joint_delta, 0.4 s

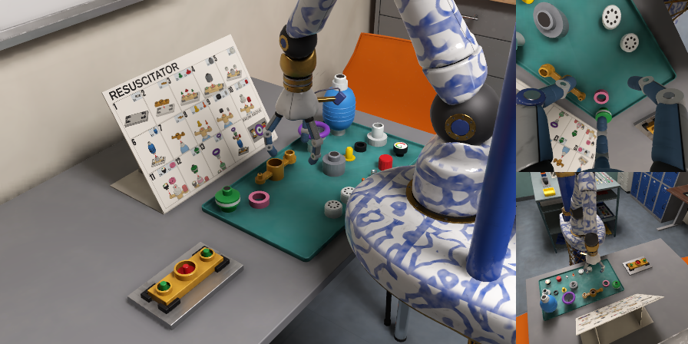R joints -14 23 -21 127 15 32 -124, 421 -26 143, 1 0 -100, -27 96 0, 85, tips 0 -51 147, 44 25 147, -44 25 147. Torso joints 522. Base. Camera -248 896 833, 54 -64 -55, -78 -63 -3

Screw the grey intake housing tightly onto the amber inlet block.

R705543560466480479217501t500500500i500500500m500500500 B500500500
